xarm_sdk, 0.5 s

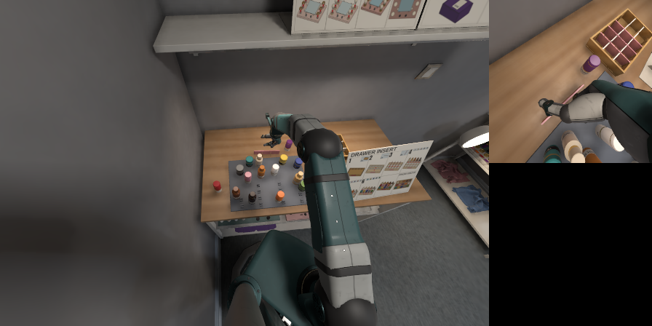R 538 450 103, -34 50 -80, 61 -52 -59, 0, tips 69 32 113, 21 43 118, 5 39 65. Base. Head 35 58. Camera -4 213 850, 43 30 -85, 58 -82 0
arm.set_servo_cartesian([538.4, 449.6, 103.4, -143.5, -7.1, 44.2])
arm.set_gripper_position(0)
arm.move_thumb(68.9, 32.1, 112.8)
arm.move_index(20.7, 43.2, 118.1)
arm.move_middle(5.4, 38.7, 65.2)
base.move(0.0, 0.0, 0.0)
head.move(35.3, 58.1)

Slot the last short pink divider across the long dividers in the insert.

arm.set_servo_cartesian([536.0, 448.0, 90.5, -143.0, 0.1, 31.3])
arm.set_gripper_position(3)
arm.move_thumb(68.2, 32.5, 112.7)
arm.move_index(20.7, 43.0, 118.0)
arm.move_middle(5.4, 40.0, 64.8)
